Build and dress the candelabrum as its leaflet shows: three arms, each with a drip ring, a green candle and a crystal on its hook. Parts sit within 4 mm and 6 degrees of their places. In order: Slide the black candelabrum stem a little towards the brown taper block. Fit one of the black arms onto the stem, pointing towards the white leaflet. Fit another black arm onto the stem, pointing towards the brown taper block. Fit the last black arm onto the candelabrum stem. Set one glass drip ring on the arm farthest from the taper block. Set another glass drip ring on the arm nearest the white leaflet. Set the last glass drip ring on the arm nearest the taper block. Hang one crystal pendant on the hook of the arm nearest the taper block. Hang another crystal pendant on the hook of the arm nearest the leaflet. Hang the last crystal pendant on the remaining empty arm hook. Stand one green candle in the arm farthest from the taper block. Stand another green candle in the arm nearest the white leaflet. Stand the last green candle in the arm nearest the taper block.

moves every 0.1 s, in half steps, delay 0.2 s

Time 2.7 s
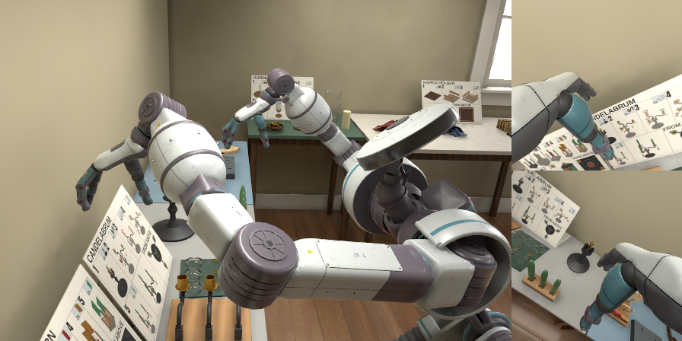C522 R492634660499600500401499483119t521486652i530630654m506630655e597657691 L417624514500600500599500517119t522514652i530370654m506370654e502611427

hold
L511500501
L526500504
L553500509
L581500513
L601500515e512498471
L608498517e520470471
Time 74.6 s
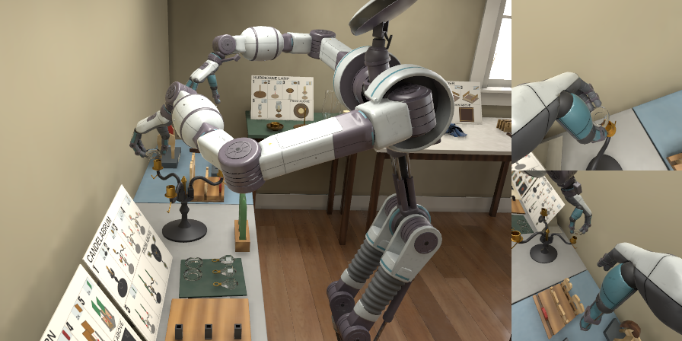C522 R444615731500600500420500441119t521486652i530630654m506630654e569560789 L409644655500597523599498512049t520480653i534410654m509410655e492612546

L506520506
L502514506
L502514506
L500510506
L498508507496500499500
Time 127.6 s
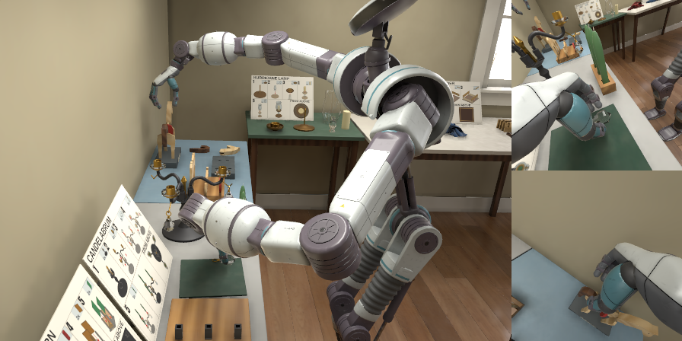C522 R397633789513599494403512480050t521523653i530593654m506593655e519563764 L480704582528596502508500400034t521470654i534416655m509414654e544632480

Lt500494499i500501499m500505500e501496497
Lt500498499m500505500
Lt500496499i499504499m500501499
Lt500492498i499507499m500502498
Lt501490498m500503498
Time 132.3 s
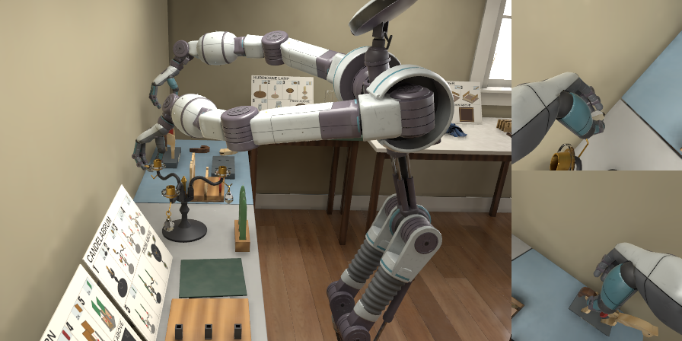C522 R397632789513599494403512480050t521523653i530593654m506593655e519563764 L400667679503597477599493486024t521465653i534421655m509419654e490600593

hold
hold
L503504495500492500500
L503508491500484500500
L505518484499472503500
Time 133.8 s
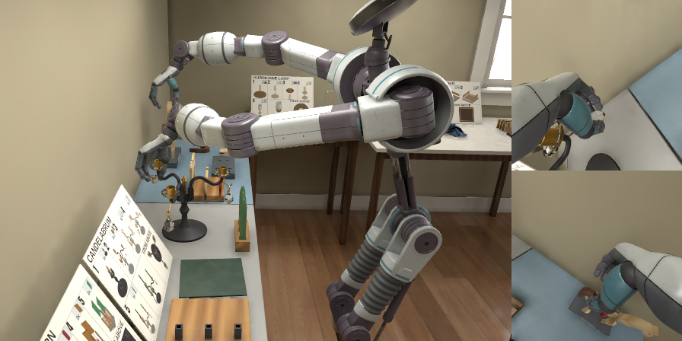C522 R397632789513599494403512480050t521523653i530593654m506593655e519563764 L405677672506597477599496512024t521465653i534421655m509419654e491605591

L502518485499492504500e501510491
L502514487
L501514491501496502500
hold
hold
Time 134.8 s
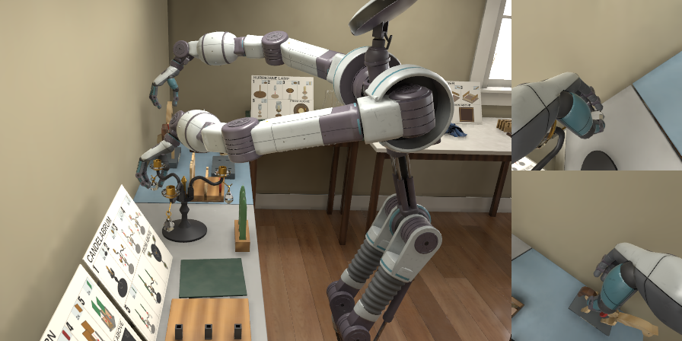C522 R397633789513599494403512480050t521523653i530593654m506593655e519563764 L405681669505597477598499518023t522464653i534423654m508418654e491608590

L499506504
hold
hold
hold
R509498489498498501500 Lt500492498i500503499m500504498
R523494474495494504500 Lt500497500i500501500m500501500
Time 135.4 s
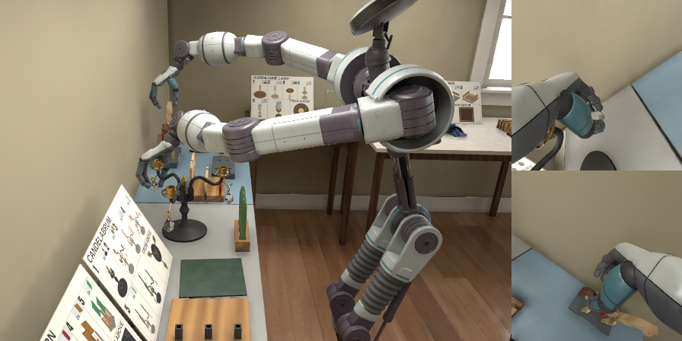C522 R397633789513599494403512480050t521523653i530593654m506593655e519563764 L405682669505597477598499518022t522464653i533423654m508419654e491608591

R544484453490488509500 Lt500501500i500499500m500499500
R562476435487484512500 L501500504
R574470421483482514500 L499494511i500499500m500499500
R578468415483482514500 L496486522t501501500i500498500m500499500
R578468413485482513500 L493474538t501503500i500496500m500497500
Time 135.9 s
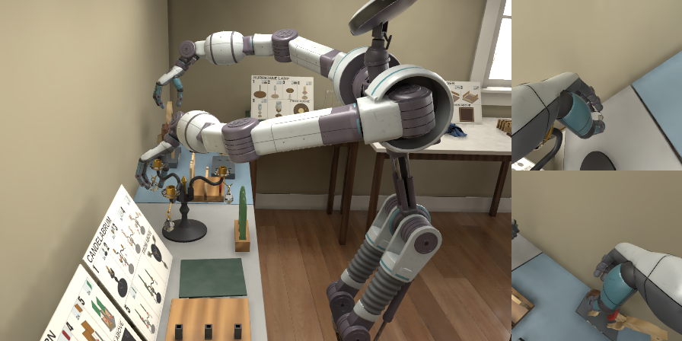C522 R406630779508599489404505471050t521523653i530593654m506593655e538561777 L405682670505597477598499518025t521466653i534423654m508417655e492608592

R575470412486480510500 L494462550500504500500t500507500i500491500m500493500
R572472413492480507500 L514450538502522499500t500509500i500488500m500491500
R570474414499480504500 L538444515504542501500t499510500i500488500m500490500e473476414
R568472408511482503500 L564442484506558500500t500511500i500488500m501490500e467478358
R569470399520482502500 L582440468507564496500t500511500i500489500m501490500e474480343
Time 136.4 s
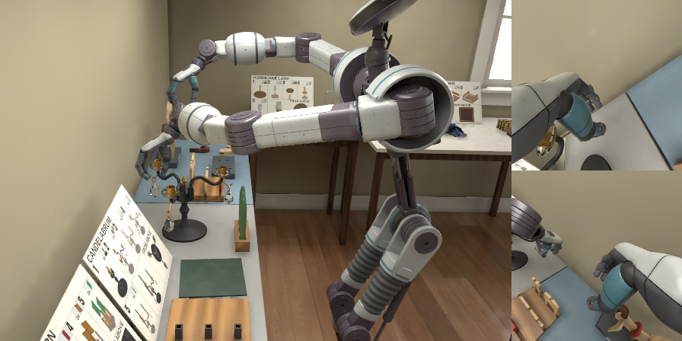C522 R426622756501598482411493455050t521523653i530593654m506593655e560565786 L407672679502597477600499504046t522475653i534409654m508407655e490604592

R569470403523482501500 L594440458508566493500t500511500i500489500m500490500e487482343
R566478415521482502500e523510507 L598444459508566491500t500509500i500491500m500491500e496482353
R548482439515486502500 L601446462506566492500m500495500e502480365
R534494460506492500500 L601450461503566491500e508480376
R515496481 L600450459503566491500e513478385
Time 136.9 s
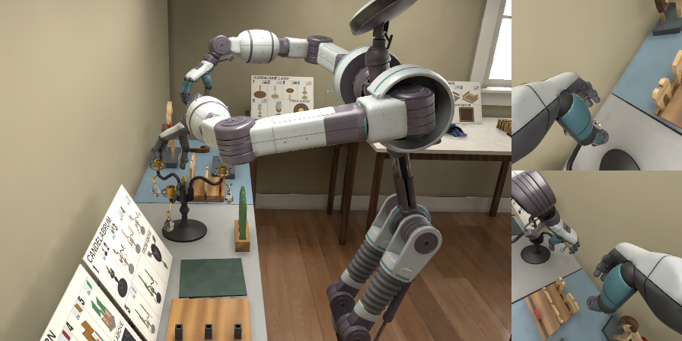C522 R442616734499600500419499442050t522523653i530593654m506593655e568568789 L429657671493598484586498450077t521490653i534394654m509393655e487599555

R504496492 L599448455503568491500e518474394
L602456452503568489500e521480404
L600458450503566489500e522482414
L598466451503566489500e524486421
L597474449501566489500
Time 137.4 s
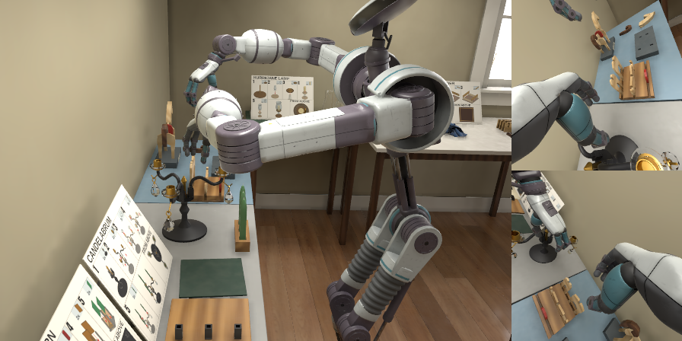C522 R444615731500600500419500441050t521523653i530593654m506593655e569568789 L452647662491599490549496413078t522491653i534393654m509392655e492593530

L594486446501568489500
L593498442503568489500
L587518437503568489500
L582536433503566489500
L573554438503566489500
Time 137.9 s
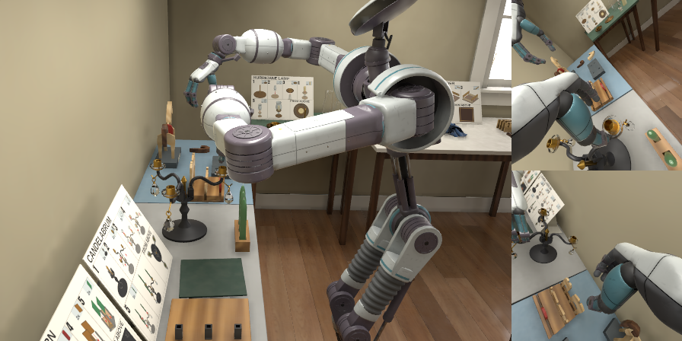C522 R444615732500600500419500441050t521523653i530593654m506593655e569568789 L477643648493600497488496401078t522491653i534393654m509392655e499595514

L563562445501564489500e521546481
L543558464500550492500e510534499
L521546481498534494500
L507528496499518496500
hold
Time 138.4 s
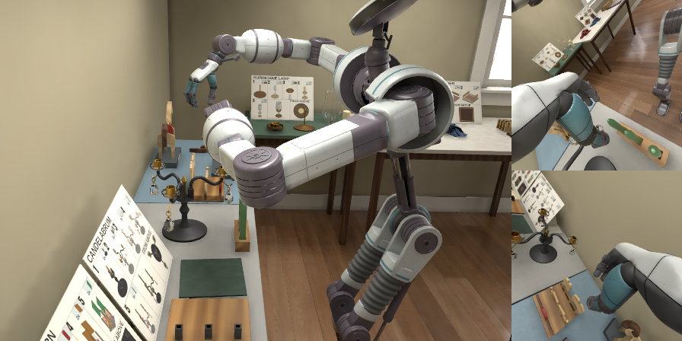C522 R444615731500600500419500441050t521523653i530593654m506593655e569568789 L490656637499600501444500417078t522491653i534393654m509392655e503605510

hold
L501500497
hold
hold
L498514501t500498500i500502500m500501500
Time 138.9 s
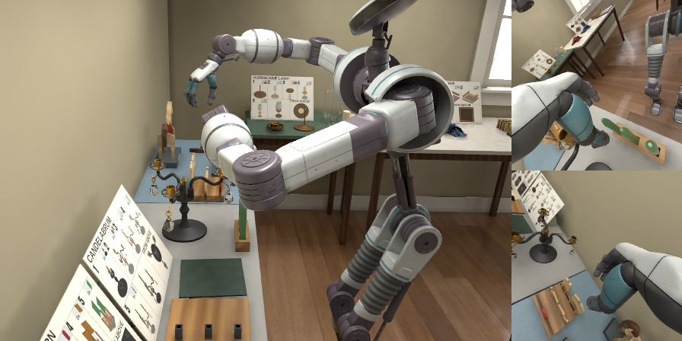C522 R444615732500600500419500441050t521523653i530593654m506593655e569568789 L491657637500600501442500419078t522491653i534393654m509392655e503606511

L498532501t500495500i500505500m500505500
L498554501t500492500i500508500m500508500
L496566501t500490500i500510500m500510500
L498570501t500489500i500511500m500510500e508528506
L498566501t500490500i500511500m500511500
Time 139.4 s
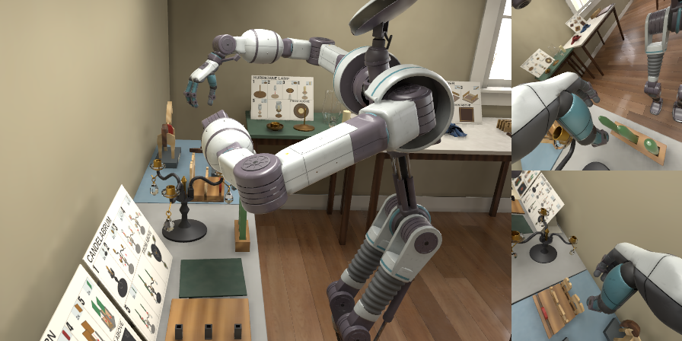C522 R444615732500600500419500441050t521523653i530593654m506593655e569568789 L490665637500600500442500419065t522485653i534400654m509399655e504611512

L500550500t500491500i500511500m500511500
L502536499t500491500i500511500m500511500
L500516500t500490500i500511500m500511500
L500506500t499490500i500507500
Lt499491500i500505500m500506500
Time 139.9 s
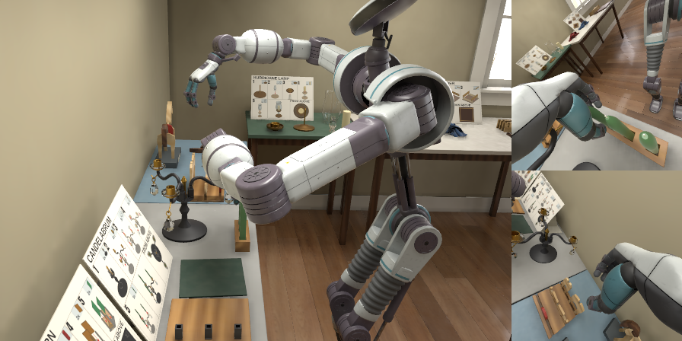C522 R444615732500600500419500441050t521523653i530593654m506593655e569568789 L490678637500600500442500419029t522468654i534419655m509418655e506616512

Lt500496500i500503500m500504500
Lt500499499i500501500m500502499
Lt501494498i499504499m500504498
Lt501492498m500504498
L500494500
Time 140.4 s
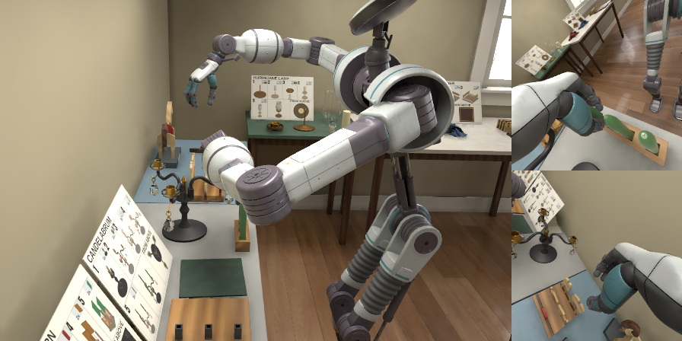C522 R444615732500600500419500441050t521523653i530593654m506593655e569568789 L490678637500600500442500419016t521461653i534424655m509424654e506617512

L500484500t501491498i499505499m499504499
L500466500t501490497i499506498m499505498
L500450500
L497434499500498500500t501489497i499507498e488464495
L495426497500496500500t501488497i499508498m500505499e489458493
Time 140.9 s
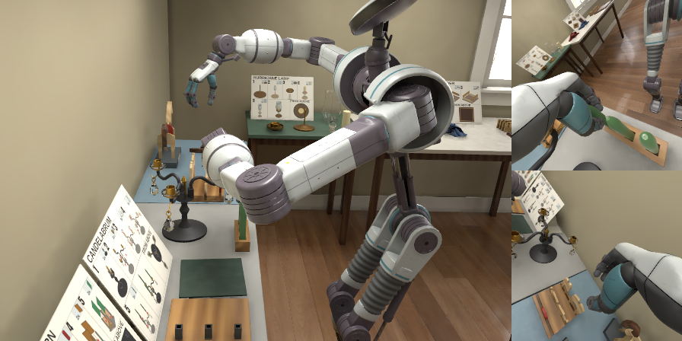C522 R444615732500600500419500441050t521523653i530593654m506593655e569568789 L490672637499600501442500419012t522458653i533425654m508427653e505614512

L482416491500492500500t501486496m500506498e493454483
L464408480503486503500t501485495i499509497e500454473
L449404472506482505500m500506497e506452465
L439402466506478506500i498509497e509450462
L433402466504478507500e509448468
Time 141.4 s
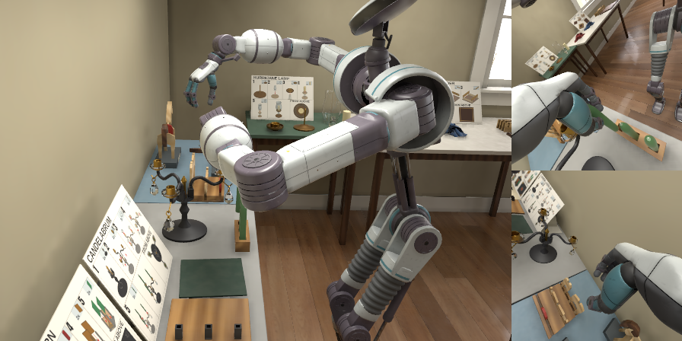C522 R444615732500600500419500441050t521523653i530593654m506593655e569568789 L484651634497600502449501414011t521458652i534425655m509427654e504603507

L430404469504478507500e506450473
L420406479504476507500e502452485
L412416492506474505500e493458498
L404424509508474504500e484464515
L396436524509474503500e477472532
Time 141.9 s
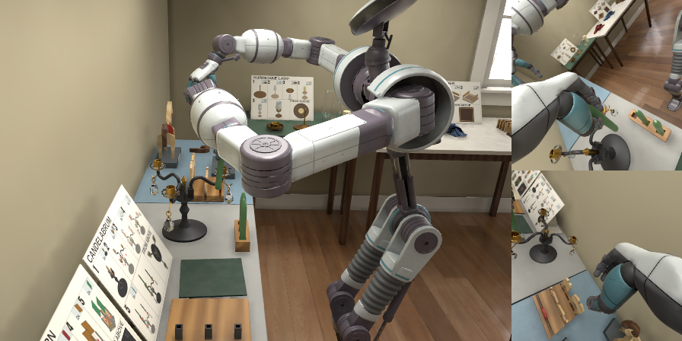C522 R444615732500600500419500441050t521523653i530593654m506593655e569568789 L465627628491599506468502405011t521458652i534425655m509427653e505591502

L393448539509476501500e469478547
R500500500 L393460552511476501500e466484559
L396474562511476501500e464492566
L396478563511476501500e466494571
L401486564511478501500e466498573
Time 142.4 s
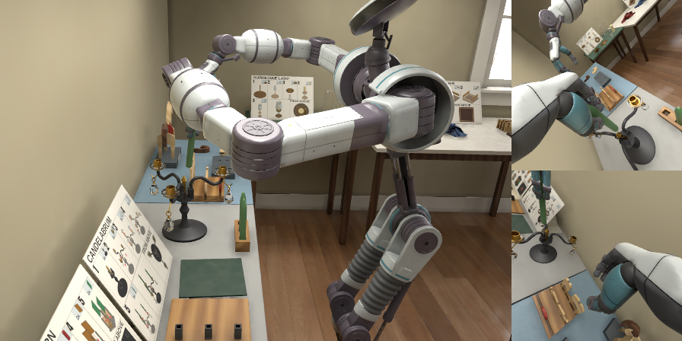C522 R444615731500600500419500441050t521523653i530593654m506593655e569568789 L439615637490599512489510401011t521458652i534425655m509427653e497585514

L402488564511478501500e470498572
L420496554509480503500e478500559
L445504538508486504500e489504539
L470510520505492503500
L489510505503496503500
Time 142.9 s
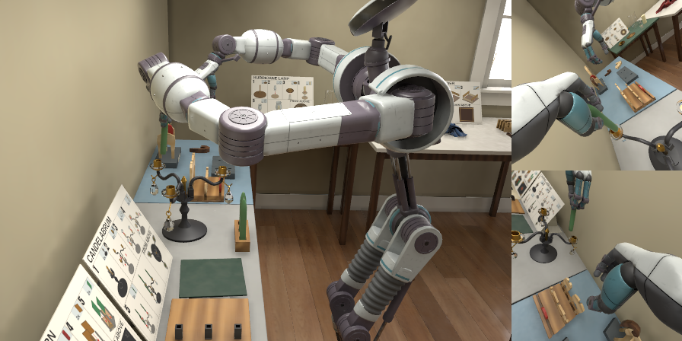C522 R444615732500600500419500441050t521523653i530593654m506593655e569568789 L418612651488598517505518402011t521458652i534425655m509427653e491585530

L498502501
hold
hold
hold
L500502500
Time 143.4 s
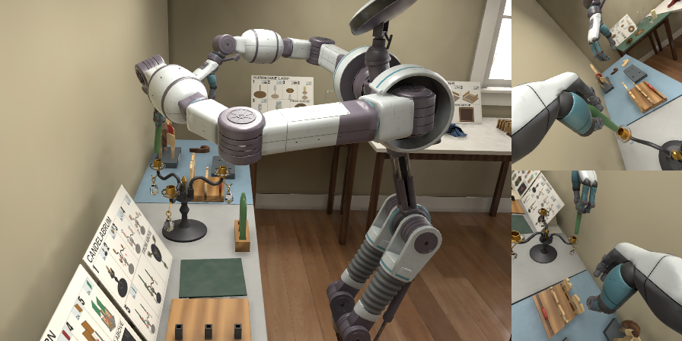C522 R444615731500600500419500441050t521523653i530593654m506593655e569568789 L416613652486597518507519402011t521458652i534425655m509427653e491586531

hold
L500502500
hold
hold
L500500500
hold
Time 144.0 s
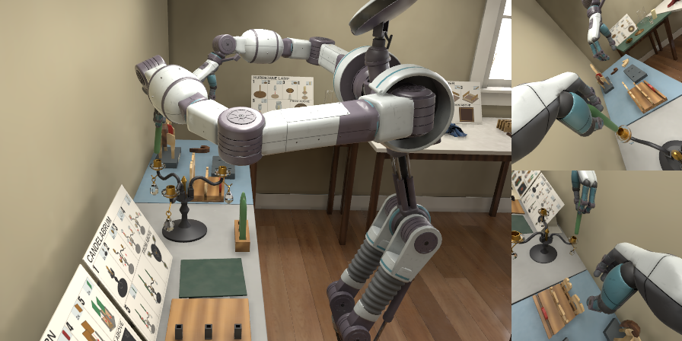C522 R444615732500600500419500441050t521523653i530593654m506593655e569568789 L415614652486597518507519402011t521458652i534425655m509427653e491586531

hold
L499504498t501486496i498510497m500506498
L499510498501500497500
L499520498
L499526498501500497500
L499526498502500499500
L499522498502500499500
L499520498
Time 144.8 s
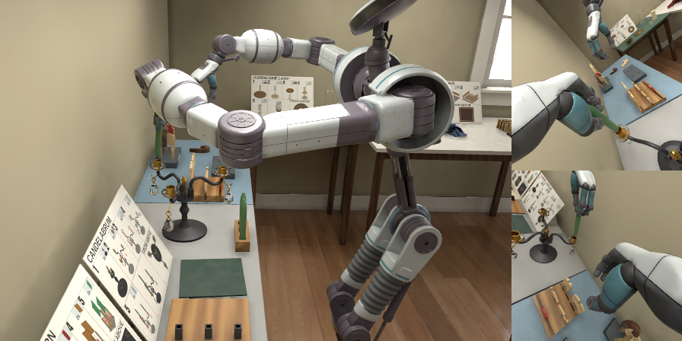C522 R444615732500600500419500441050t521523653i530593654m506593655e569568789 L415618652488597519507520402011t521458653i533426655m509427654e491590531

L500518500
L495514506494500495500
L491508513489502493500
L485504519486502490500
L486506523484500488500e480466558
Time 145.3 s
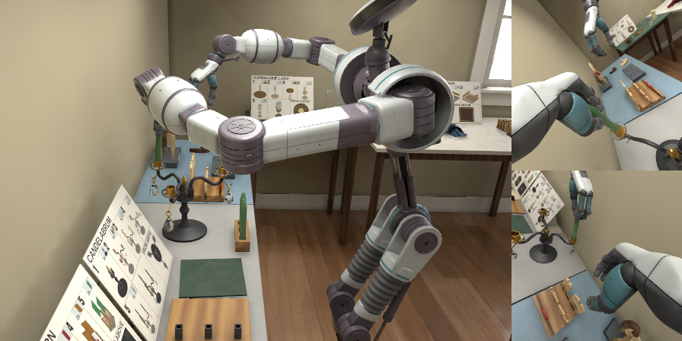C522 R444615731500600500419500441050t521523653i530593654m506593655e569568789 L415622652490598518507519402011t521458653i533426655m509427654e490590534

L484504522481498487500e482462562
L485504519482498489500e484466564
L490512514487500491500e490484549
L496520508492500494500e494496529
L499520503
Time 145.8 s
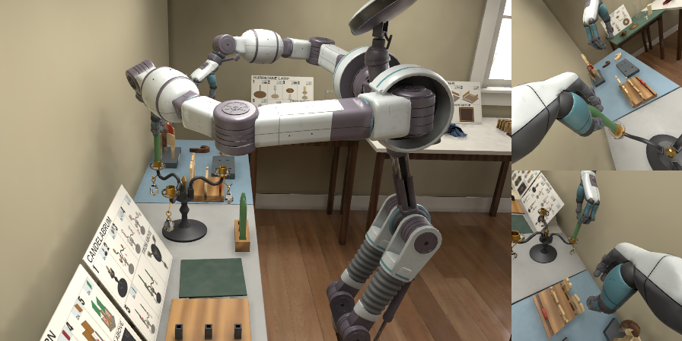C522 R444615732500600500419500441050t521523653i530593654m506593655e569568789 L412624657500600504509504400011t521458653i533426655m509427654e486584548

L500514500
hold
hold
hold
L500500500
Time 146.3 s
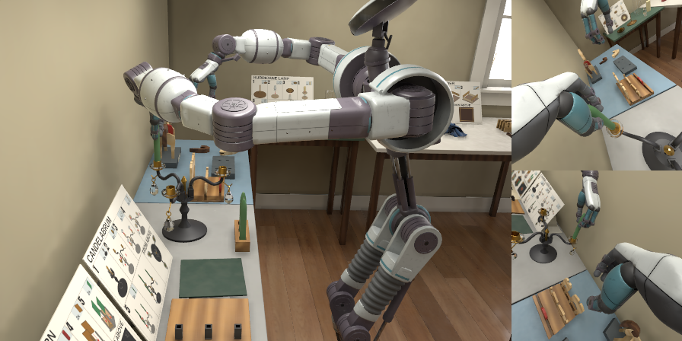C522 R444615731500600500419500441050t521523653i530593654m506593655e569568789 L411627657502600502509502400011t521458653i533426655m509427654e486585549

hold
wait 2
L501498497
hold
L500498500
hold
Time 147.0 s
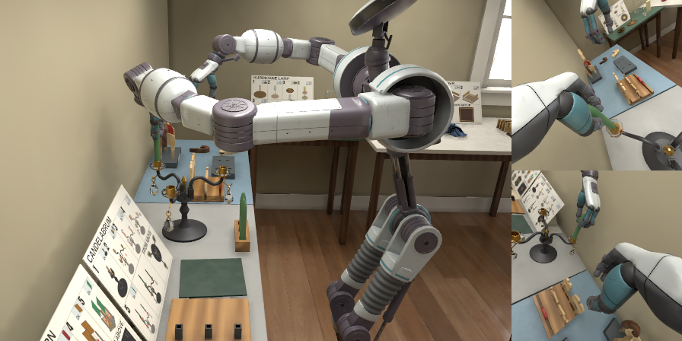C522 R444615732500600500419500441050t521523653i530593654m506593655e569568789 L411627657502600502509502400011t521459653i533426655m509427654e486585549

hold
hold
Lt501493498i499505498m500503499
L500502500t501500500i500501500m500501500
L500504500t500501500i500499500m500499500
L500502500
